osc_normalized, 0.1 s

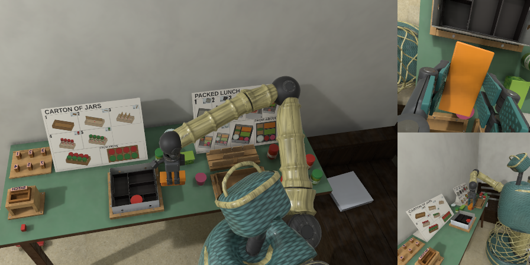R 520 56 926, 5 -3 -100, 93 -37 6, 51. Camera -252 374 2204, 56 -31 -77, -45 -89 3

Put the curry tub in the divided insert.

[0.117, 0.110, -0.001, -0.009, -0.022, 0.026, 0.29]
